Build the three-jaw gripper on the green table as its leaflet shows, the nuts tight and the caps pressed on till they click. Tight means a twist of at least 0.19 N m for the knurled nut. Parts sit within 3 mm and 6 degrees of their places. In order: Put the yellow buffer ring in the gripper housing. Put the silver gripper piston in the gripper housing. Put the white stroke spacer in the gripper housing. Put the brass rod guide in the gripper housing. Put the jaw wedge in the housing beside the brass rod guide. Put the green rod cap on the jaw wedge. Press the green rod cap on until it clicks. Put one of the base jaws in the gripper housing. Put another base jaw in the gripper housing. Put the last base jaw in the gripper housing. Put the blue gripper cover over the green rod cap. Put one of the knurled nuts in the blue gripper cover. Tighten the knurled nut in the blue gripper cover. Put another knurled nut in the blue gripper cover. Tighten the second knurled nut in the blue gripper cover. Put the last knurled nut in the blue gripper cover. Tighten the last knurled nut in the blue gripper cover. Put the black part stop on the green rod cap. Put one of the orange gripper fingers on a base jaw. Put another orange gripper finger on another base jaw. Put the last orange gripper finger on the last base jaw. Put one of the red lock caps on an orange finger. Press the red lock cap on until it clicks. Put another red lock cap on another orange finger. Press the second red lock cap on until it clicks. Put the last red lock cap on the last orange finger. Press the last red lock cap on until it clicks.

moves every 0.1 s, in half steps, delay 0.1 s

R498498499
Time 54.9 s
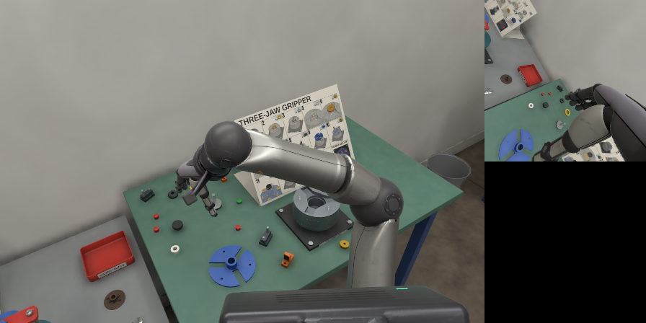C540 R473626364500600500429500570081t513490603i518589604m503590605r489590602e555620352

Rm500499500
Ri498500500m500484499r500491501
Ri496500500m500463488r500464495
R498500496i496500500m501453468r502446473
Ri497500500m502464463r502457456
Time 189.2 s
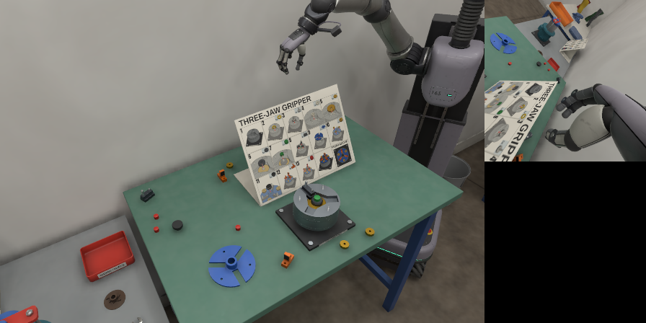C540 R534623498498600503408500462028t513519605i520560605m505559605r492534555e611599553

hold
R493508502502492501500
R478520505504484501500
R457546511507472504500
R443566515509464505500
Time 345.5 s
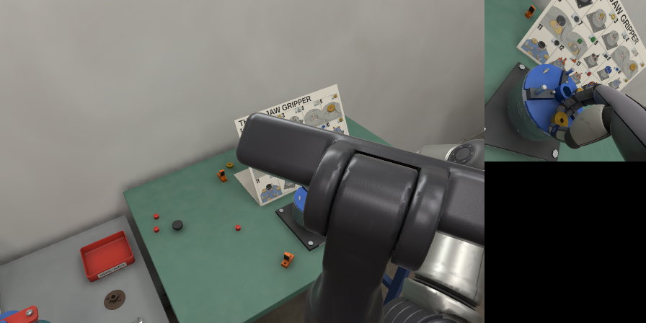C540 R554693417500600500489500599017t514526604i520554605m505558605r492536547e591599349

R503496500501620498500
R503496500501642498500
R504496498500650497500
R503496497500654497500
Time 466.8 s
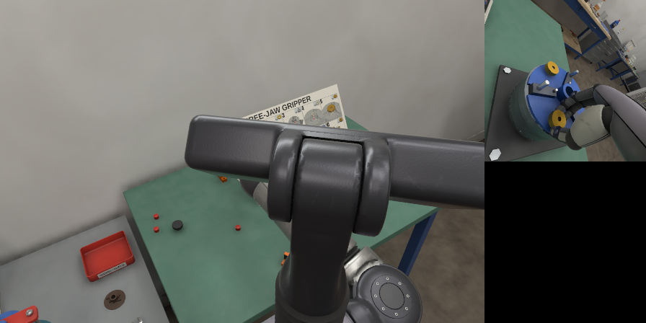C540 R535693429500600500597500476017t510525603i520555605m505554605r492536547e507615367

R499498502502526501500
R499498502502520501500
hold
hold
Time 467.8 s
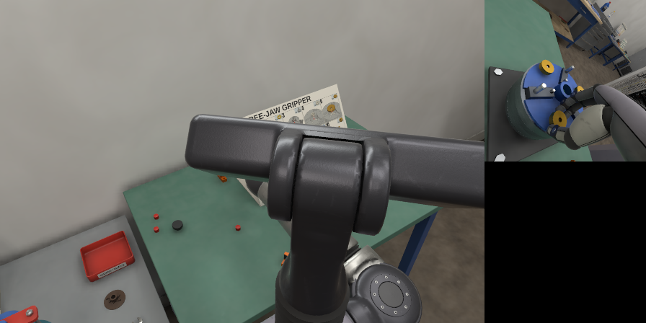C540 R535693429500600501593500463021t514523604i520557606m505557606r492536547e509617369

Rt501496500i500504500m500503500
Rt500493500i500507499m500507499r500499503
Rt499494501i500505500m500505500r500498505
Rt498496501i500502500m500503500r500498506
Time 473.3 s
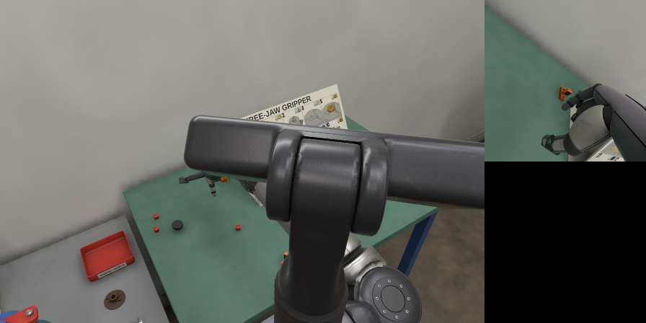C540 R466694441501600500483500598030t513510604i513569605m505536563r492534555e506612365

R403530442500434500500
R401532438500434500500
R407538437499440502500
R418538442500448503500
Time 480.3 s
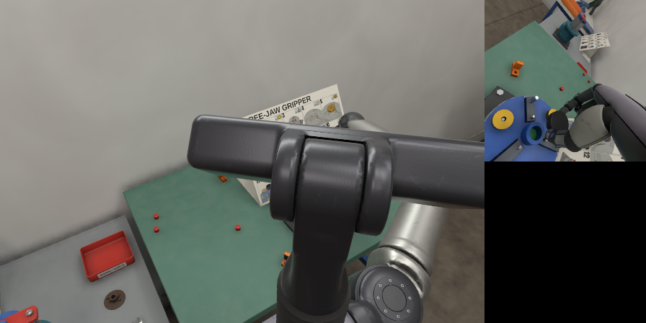C540 R547682428499600500403499474017t513518605i513558605m505538552r491536547e588626367

hold
hold
hold
hold
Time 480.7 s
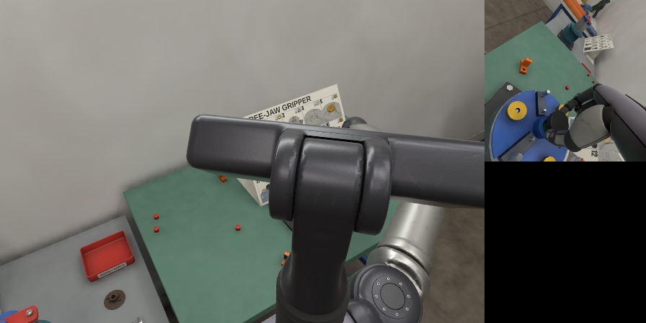C540 R548685428500600500404500473017t513518605i513558605m505538552r491536547e588626368

R500500497501500498500
R500502497504500498500
R501506496
R501506496504500498500
R500506497
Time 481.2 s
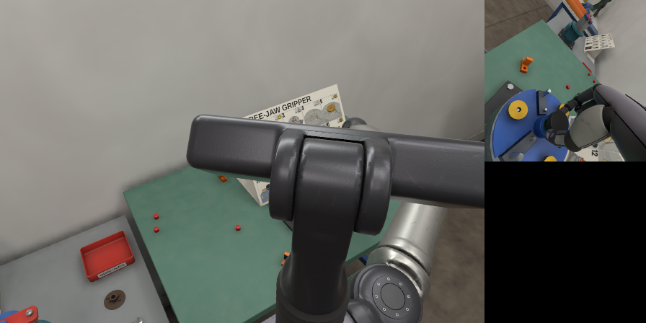C540 R548686428500600501404501473017t513518605i513558605m505538552r491536547e588626367

R498506499
R498506499
R498508499
R500508497
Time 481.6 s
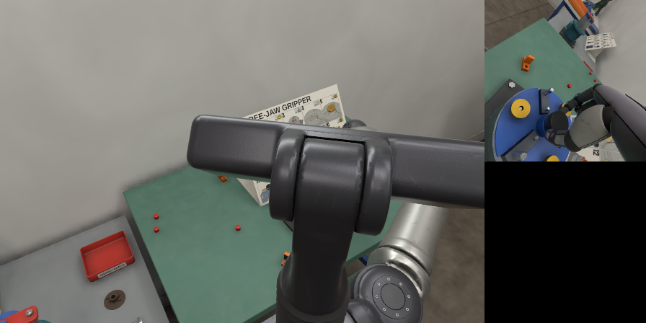C540 R548687428501600502404501473017t513518605i513558605m505538552r491536547e588627367

R500508497
R500508497
R498508499
R498506499
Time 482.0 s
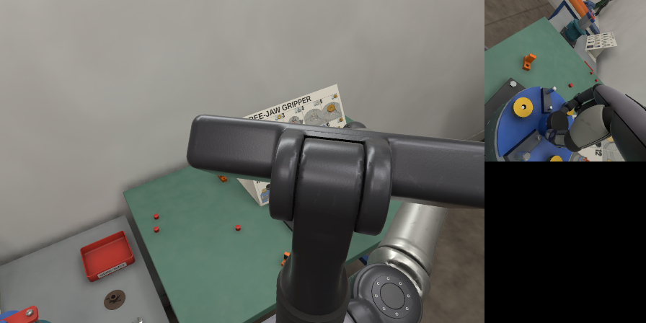C540 R549689428501600502404501473017t513518605i513558605m505538552r491536547e588627367

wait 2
Rt501514497i501488497
Rt500505499i500496499
Rt500499500i500501500
Rt500498500i500502500
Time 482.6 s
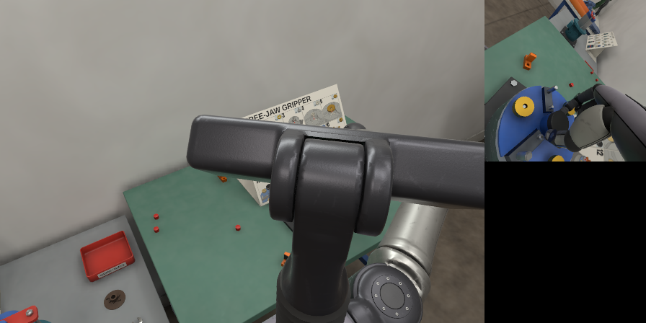C540 R549690428501600502404501473019t513517605i513560605m505538552r491536547e588627367

Rt500497500i500503500
Rt500496500i500504500
Rt500493500i500508500m500499504r500499504
Rm500500505
Ri500504500m500501506r500499504
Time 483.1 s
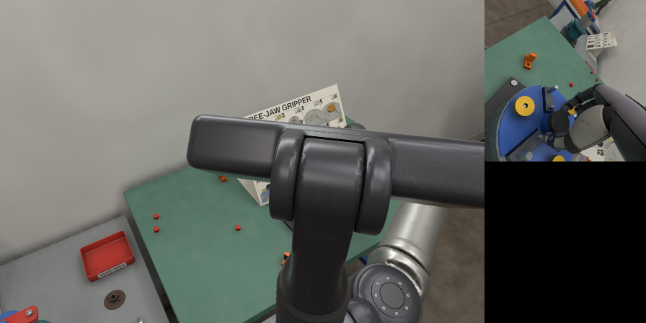C540 R549690428501600502404501473027t513512605i513566605m505537554r491536549e588627367

Rt500499500m500500505r501499504
Rm500499504r501499504
R498492499m500499503
R498486499r500499502
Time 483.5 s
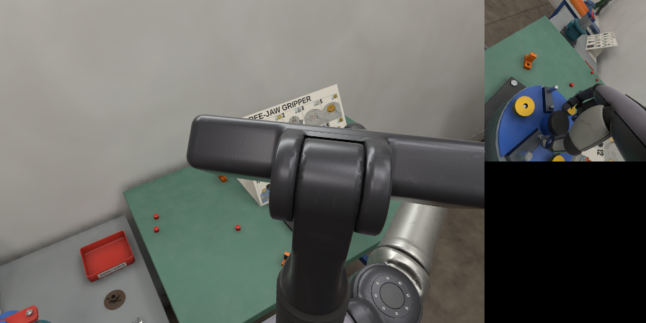C540 R549690428501600502404501473031t512509605i513569605m505537561r492534554e588627367

R498476499m500500501
R500470497497500500500
R500468497
R500470497496500502500
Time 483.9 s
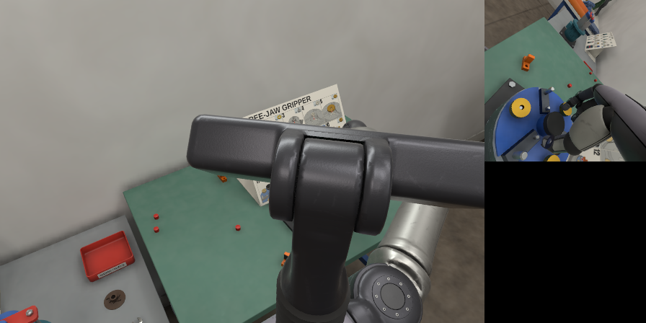C540 R549686428501600501404501473030t512509605i513569605m505536562r492533555e588626367

R498478499
hold
hold
hold
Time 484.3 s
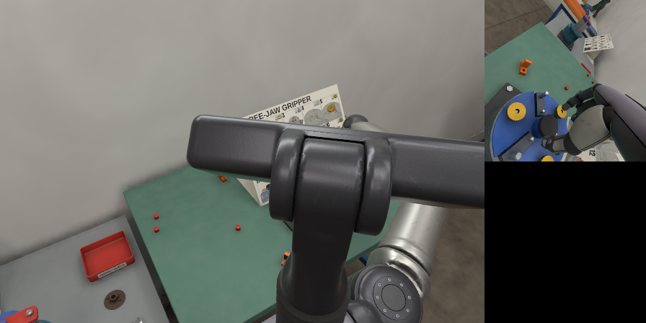C540 R549683428500600500404500473030t512509605i513569605m505536562r492533555e588626367

hold
R497480497
R494456500500502500500t500504500i500496500
R485426506503506500500t500505500i500495500e503488497
R474406512503510500500t500505500i500495500
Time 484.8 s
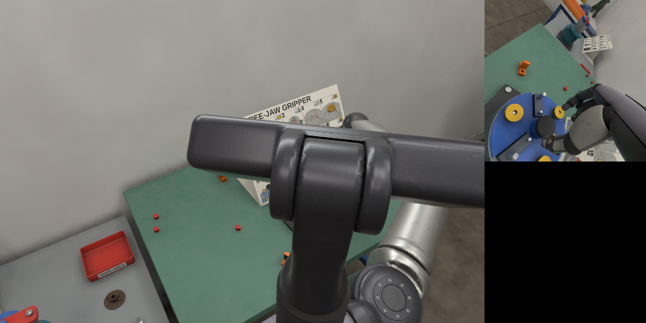C540 R548679429500600500403500474028t513511605i513567605m505536562r492533555e588624367

R461396522504516501500t500504500i500495500
R447398532506520502500t500504500i500496500
R434406538509524502500t500502500i500498500
R423416545510528501500t501507499i501493499m500500499r500500499
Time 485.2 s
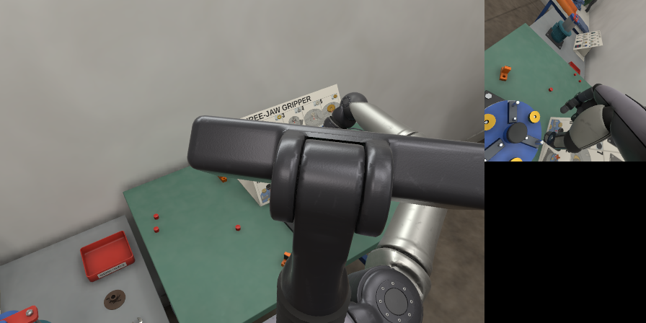C540 R542663433499600503401500483020t513516605i513561605m505536562r492533555e585619368

R418424548510532501500t500502500i500497500m500500501r500501500
R416430550510534501500t501508499i501492499m500500499r500501499
R420434545510532501500t499499500i499503500m500500501r500500501
R431438539510526501500
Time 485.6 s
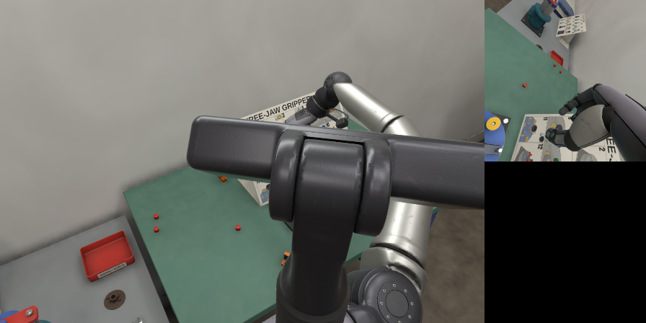C540 R528651441500600508400500501012t513522604i513556605m505536562r492534555e576613372

R446452530508520499500
R461468522506516500500
R476484513
hold
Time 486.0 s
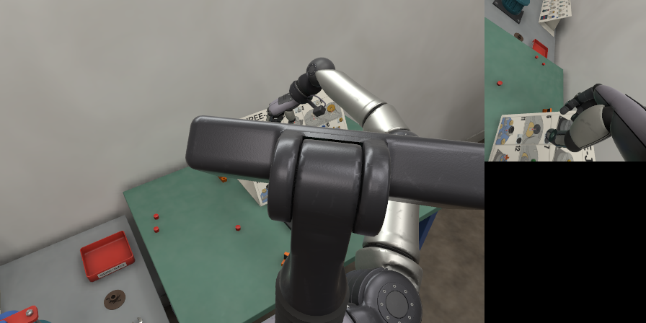C540 R520643447502599512401500513017t512519604i512560605m505536562r492534556e569609374

R496498499
hold
hold
hold
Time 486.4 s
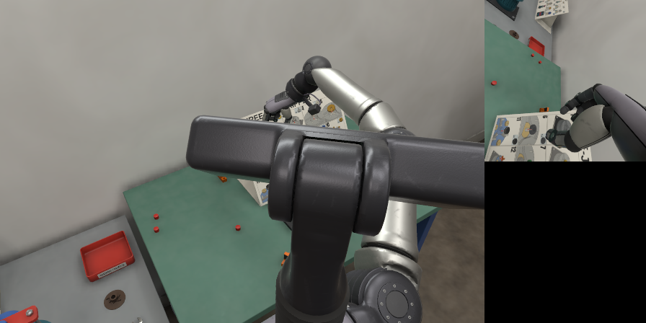C540 R519643447502599512401500514017t512519604i512560605m505536562r492534556e569609374

B500499501
B498497502
B496493504
B494490507
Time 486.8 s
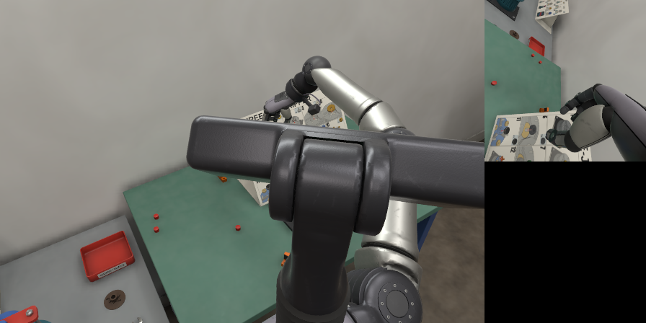C540 R519643447502599512401500513017t512519604i512560605m505536562r492534556e570609374

B493486510
B491483512
B489479514
B487476516
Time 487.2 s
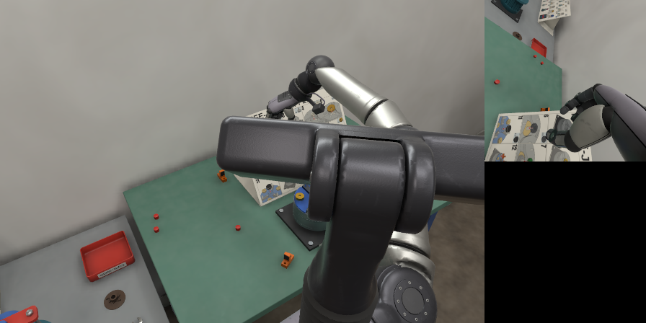C540 R521643447501599512400500510017t512519604i512560605m505536562r492534556e575609376

B485472518
B484469521
B482466523
B480463525
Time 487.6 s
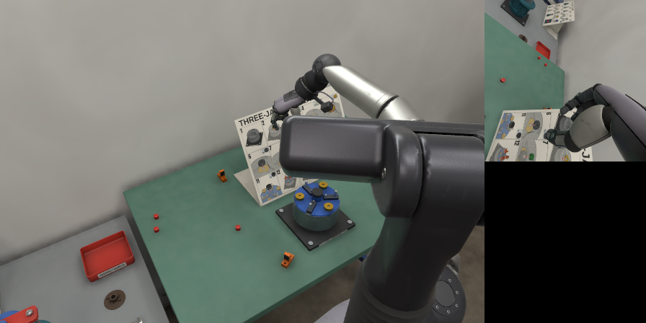C540 R526643448500599512400500503017t512519604i512560605m505536562r492534556e583609380

B479460527
B478457529
B477454531
B475451533
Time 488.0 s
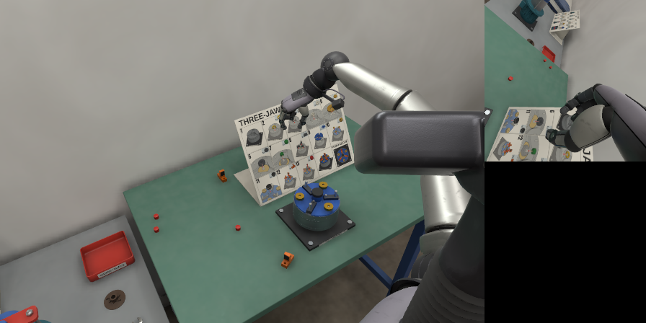C540 R532643449499599512400500495017t512519604i512560605m505536562r492534556e595609386

B474449535
B473447536
B472444537
B471442539
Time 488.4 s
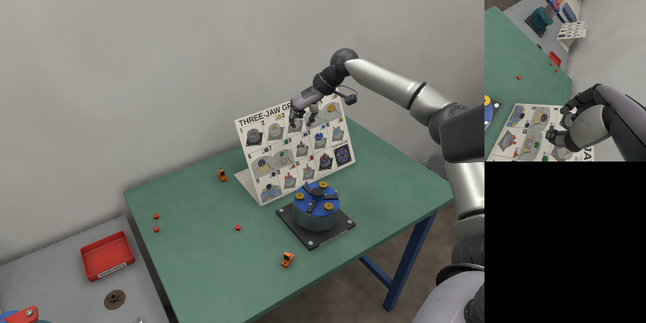C540 R539643451498599512401500484017t512519604i512560605m505536562r492534556e608609395

B470440540
B469439541
B468437542
B468436544
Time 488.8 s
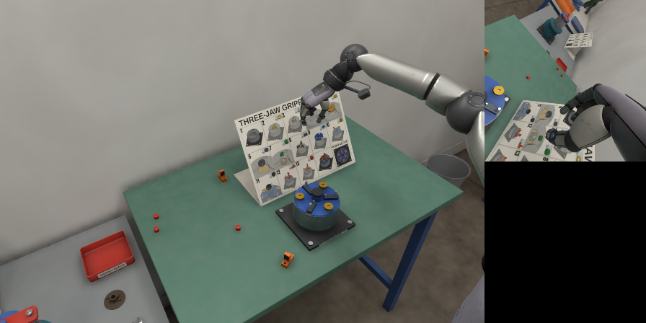C540 R547643454497599512404500472017t512519604i512560605m505536562r492534556e622609407

B467434544
B467433544
B467433545
B466432546
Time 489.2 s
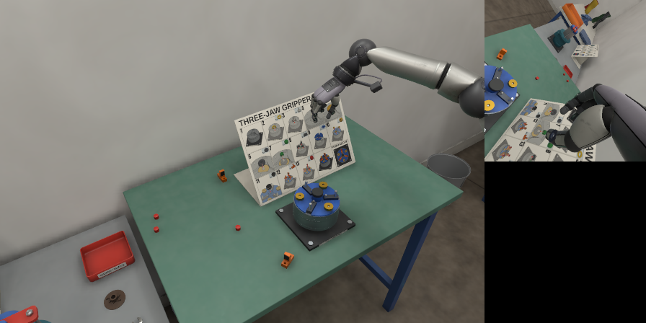C540 R555643459495599511409500459017t512519604i512560605m505536562r492534556e636609423

B466432546
B466431546
B466431546
B466431546
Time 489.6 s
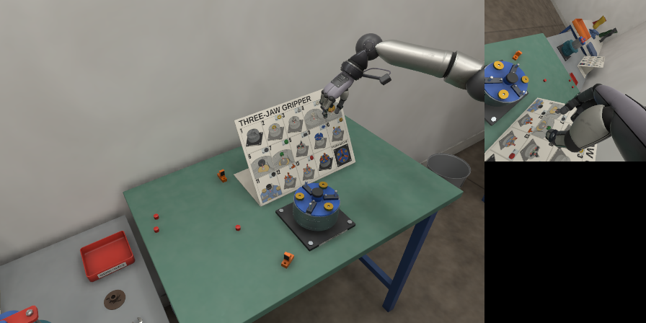C540 R562643464494599510415500447017t512519604i512560605m505536562r492534556e648609440

B466432546
B466433546
B467433545
B467434544
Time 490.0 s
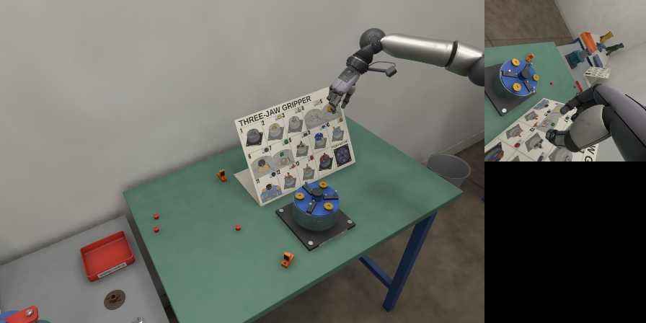C540 R568643471492599509423500436017t512519604i512560605m505536562r492534556e656609459

B467435543
B468437543
B469438542
B470440540
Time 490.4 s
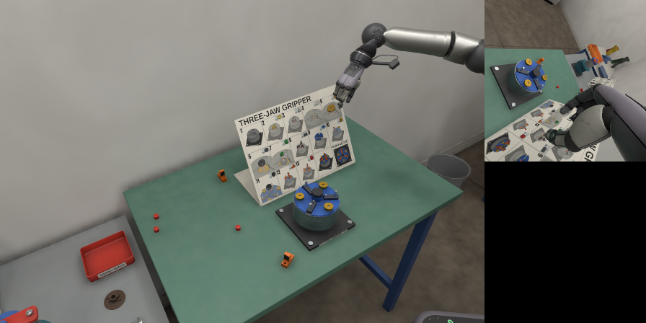C540 R574643478491599508432500427017t512519604i512560605m505536562r492534556e663609477

B471441539
B472443538
B472446537
B473448535
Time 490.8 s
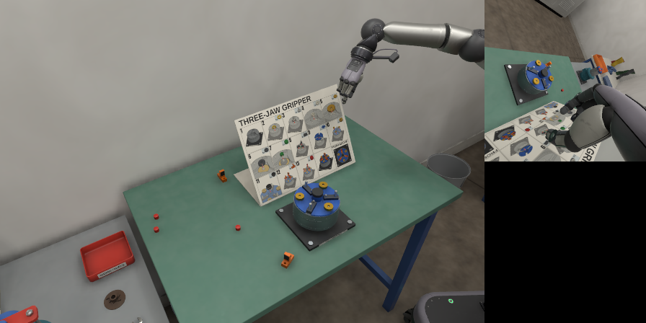C540 R578643485490599507441500419017t512519604i512560605m505536562r492534556e666609494

B474450534
B476453532
B477456530
B479459528
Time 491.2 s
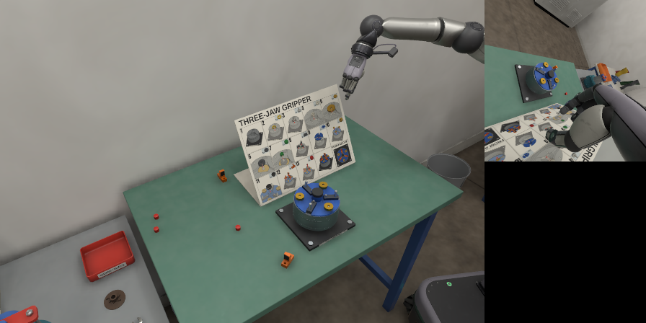C540 R580643491489599506449500414017t512519604i512560605m505536562r492534556e667609509

B480462526
B482465524
B483467522
B485471519
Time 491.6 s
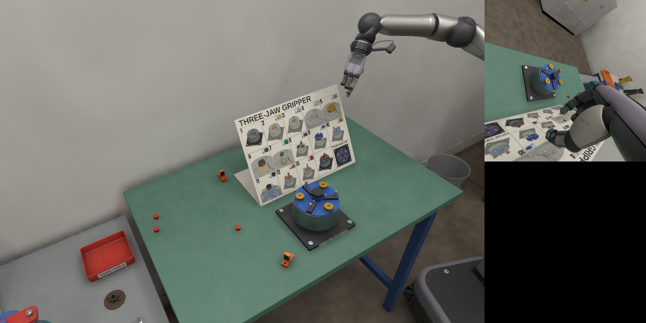C540 R582643495489599505456500410017t512519604i512560605m505536562r492534556e667609520

B486474517
B488478515
B490481513
B492485511
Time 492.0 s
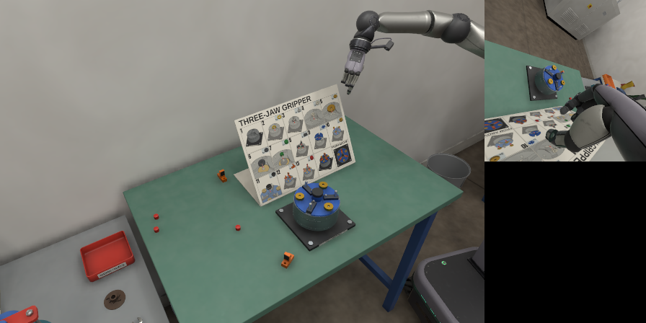C540 R583643499489599505460500408017t512519604i512560605m505536562r492534556e667609527

B494488508
B495492506
B497495503
hold
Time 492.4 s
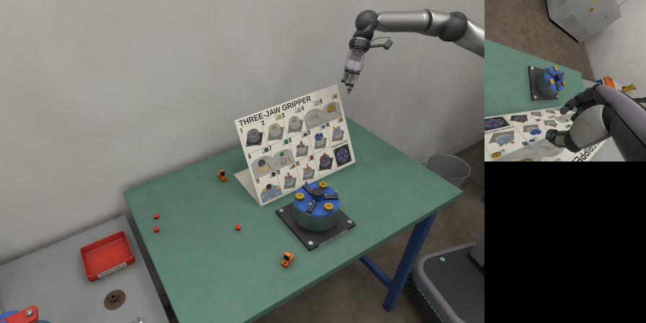C540 R583643500489599505462500408017t512519604i512560605m505536562r492534556e667609530

hold
hold
B500498501
B502491504
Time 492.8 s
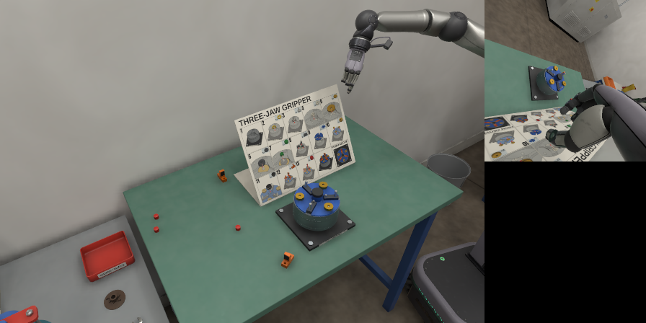C540 R583643500489599505462500408017t512519604i512560605m505536562r492534556e667609530

B504480509
B506469515
B508459520
B510450525
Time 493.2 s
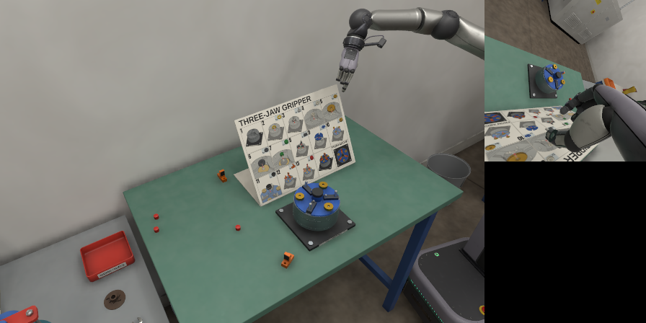C540 R576643504488599504465500406017t512519604i512560605m505536562r492534556e658609538

B512442528
B513438530
B514436531
B514435531
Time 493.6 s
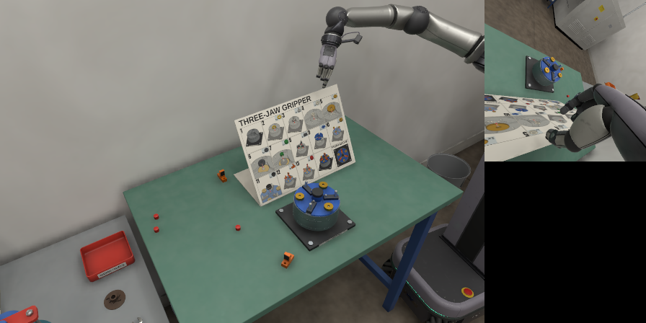C540 R560643513488599503474500403017t512519604i512560605m505536562r492534556e639609553

B514437531
B513442529
B511448526
B509455521
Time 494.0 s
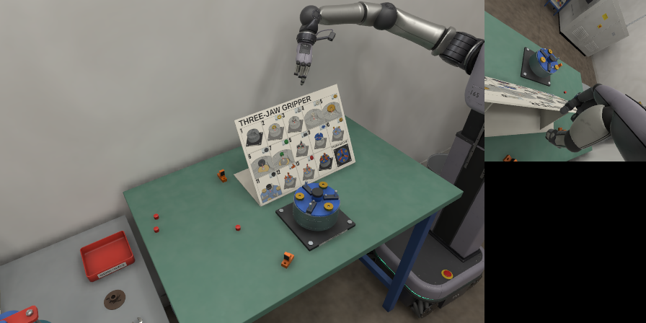C540 R543643519488599502482500402017t512519604i512560605m505536562r492534556e619609566

B507465517
B504476512
B502488506
hold
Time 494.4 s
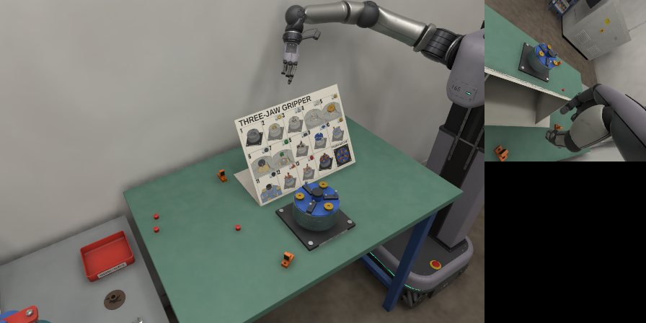C540 R536643522488599502486500401017t512519604i512560605m505536562r492534556e610609571

hold
hold
hold
R499502504
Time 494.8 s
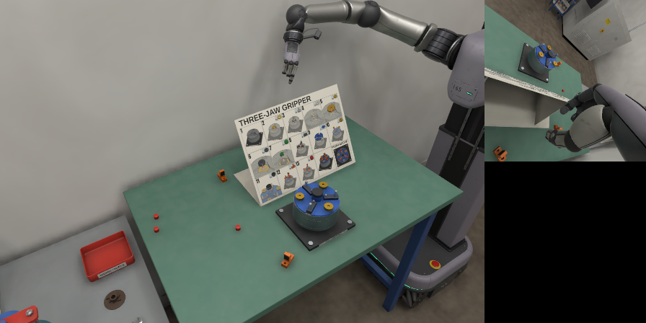C540 R537643521488599502486500401017t512519604i512560605m505536562r492534556e610609571

R495516503500502503500
R487536503501506508500
R475570508503510515500
R466600513503512518500
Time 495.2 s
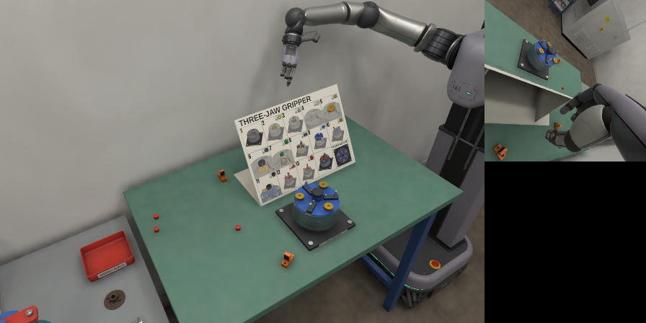C540 R534648522484599502483500401017t512519604i512560605m505536562r492534556e610611573

R458618519506514521500
R453624518505516522500
R455626517506516524500
R457628516505516522500
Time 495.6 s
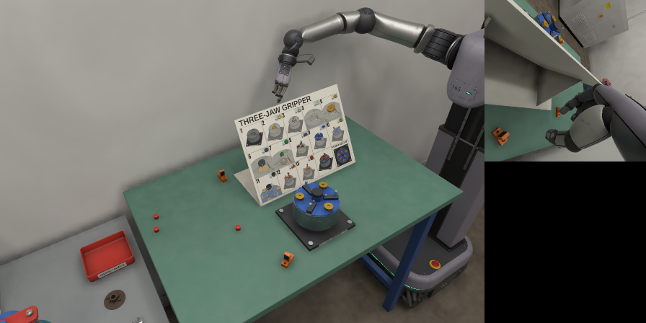C540 R526668525473596507475500403017t512519604i512560605m505536562r492534556e609618574

R463630516506514521500
R467630514506512518500
R474624509504510514500
R482612506504506511500
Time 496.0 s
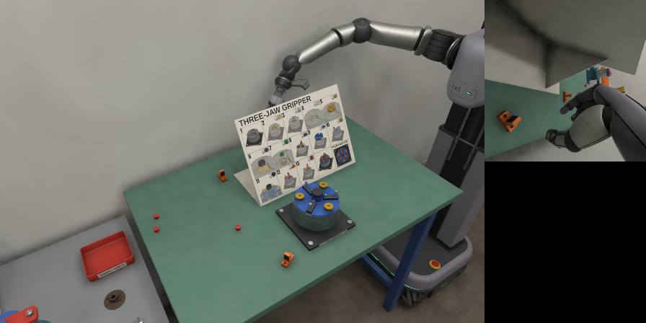C540 R519690528464593512468500405017t512519604i512560605m505536562r492534556e606627571

R490590502502504507500
R496566502
R500538500
hold
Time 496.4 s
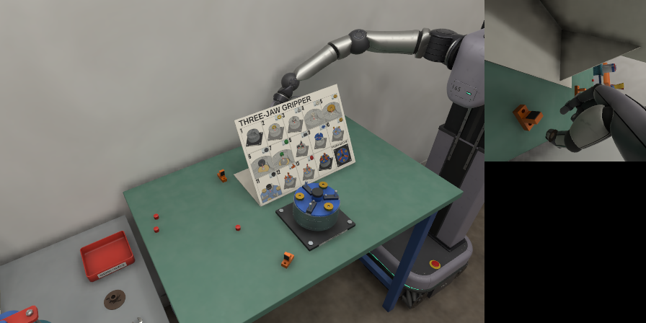C540 R518703528462592514466500406017t512519604i512560605m505536562r492534556e605634568

hold
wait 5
R504496498
hold
hold
